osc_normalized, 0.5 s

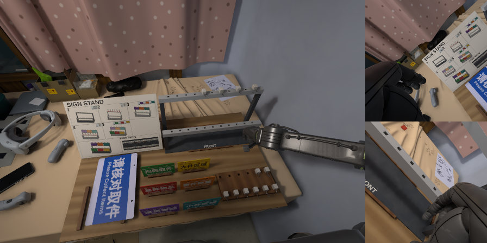R 474 -337 216, 1 -11 -99, 100 1 1, 19, tips 12 17 104, 13 62 106, 5 37 62, -9 34 55, -18 33 50. L 266 385 582, 0 0 -100, -100 0 0, 81, tips 13 10 103, 18 -89 104, 3 -90 105, -11 -90 102, -24 -88 86. Base. Head -8 50. Camera 128 -11 821, 64 -9 -77, -14 -99 0

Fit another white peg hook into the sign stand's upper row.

[-0.342, -0.323, -0.408, 0.001, 0.005, -0.007, 0.52, 0.000, 0.000, 0.000, 0.000, 0.000, 0.000, 0.000, 0.000, 0.000, 0.000, 0.000, 0.000, 0.000, 0.000, 0.000, -0.002, -0.003, 0.001, 0.000, 0.000, 0.000, -1.00, 0.000, 0.000, 0.000, 0.000, 0.000, 0.000, 0.000, 0.000, 0.000, 0.000, 0.000, 0.000, 0.000, 0.000, 0.000, 0.000, 0.000, 0.000, 0.000, 0.000]
